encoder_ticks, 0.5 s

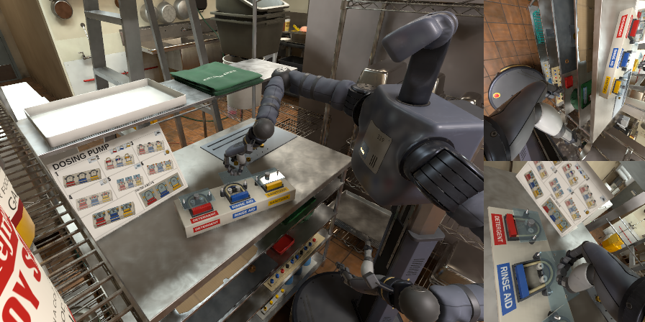R joints 94 47 -108 120 48 -83 104, 516 -203 139, 0 -1 -100, 91 -40 0, 11, tips 15 33 124, 24 57 126, 6 61 125, -10 43 56, -22 41 51. L joints -53 23 28 138 91 -78 61, 194 176 101, -13 -99 -5, -51 3 86, 96, tips 15 12 123, 21 -106 124, 4 -106 125, -13 -107 122, -28 -104 102. Torso joints 779. Base. Camera 531 671 771, -4 -83 -56, -100 6 -1
3122,2586,821,3414,2597,1103,3226,11,15,33,124,24,57,126,6,61,125,-10,43,56,-22,41,51,1448,2315,2363,3619,3081,1156,2745,96,15,12,123,21,-106,124,4,-106,125,-13,-107,122,-28,-104,102,779,0,0,2048

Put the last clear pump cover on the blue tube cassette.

3101,2543,826,3388,2582,1116,3227,0,15,42,121,23,53,124,6,54,122,-10,43,56,-21,41,51,1448,2316,2364,3619,3082,1155,2744,96,15,12,123,21,-106,124,4,-106,125,-13,-107,122,-28,-104,102,779,0,0,2048
